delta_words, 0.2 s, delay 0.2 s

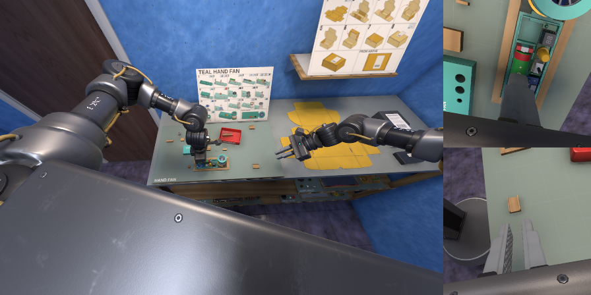R 263 602 325, -70 71 -3, -5 -1 100, 13. L -94 671 333, 0 100 1, 6 1 -100, 0. Base. Head 15 59. Camera 722, 0 85 52, 100 0 0

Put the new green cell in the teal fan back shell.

R down 1 away 3 tipaway 0 L left 20 up 32 away 25 tipaway 0 open 40 B500500500
